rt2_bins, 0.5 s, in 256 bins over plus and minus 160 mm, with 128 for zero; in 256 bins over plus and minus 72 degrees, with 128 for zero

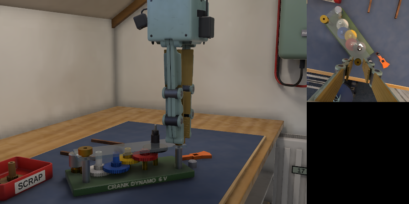R 810 -163 106, 0 0 -100, 6 -100 0, 35. Camera 570 426 259, 44 -88 -16, -89 -45 0

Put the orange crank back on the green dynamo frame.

0 131 100 144 128 128 154 205
